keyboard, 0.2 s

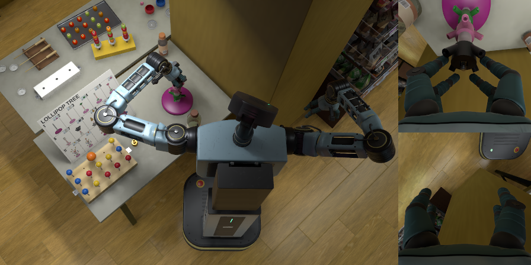R 577 1654 765, 0 100 0, -100 0 1, 112, tips 19 -66 131, 19 66 131, -19 66 131, -19 -66 131. L -45 1667 940, 39 90 21, -53 3 85, 53, tips 18 34 131, 19 -35 131, -19 -17 127, -19 17 128. Base. Camera 1897, 2 93 37, 100 -3 0

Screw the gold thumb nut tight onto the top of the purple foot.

L> z4 thumb 0 -3 1 index 0 4 1 middle 0 -4 1 ring 0 4 1
